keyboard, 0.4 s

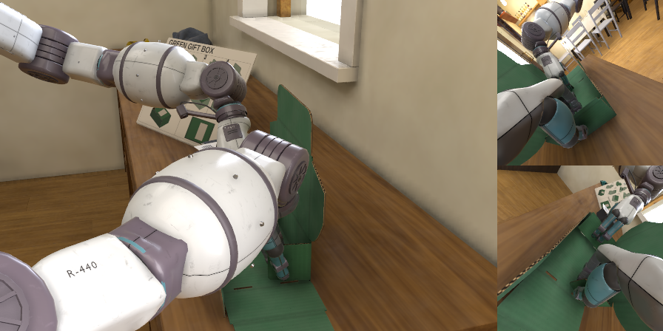R 49 505 776, 30 96 -2, -22 9 97, 0, tips 22 46 153, 28 65 155, 7 60 150. L -20 481 973, 16 99 -5, -17 8 98, 19, tips 23 -39 151, 30 -79 153, 6 -78 152. Base. Camera 535, 0 38 93, 100 1 0

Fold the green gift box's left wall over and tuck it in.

L> r1 w3 i1 x18 thumb 0 -3 0 index 0 6 -2 middle 0 7 -2
